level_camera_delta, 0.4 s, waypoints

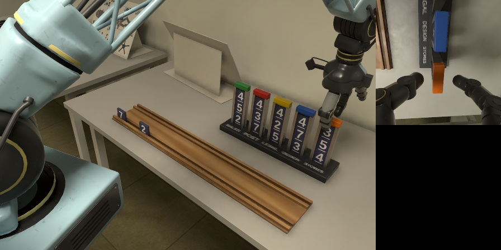R 410 480 749, 7 99 8, 69 -10 71, 50, tips 0 -38 176, 30 124 157, 0 35 178, -30 125 157. Camera 678, 0 56 83, 100 0 0

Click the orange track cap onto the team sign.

R481463479500500500501t500499500i500499500m500500500r500500500
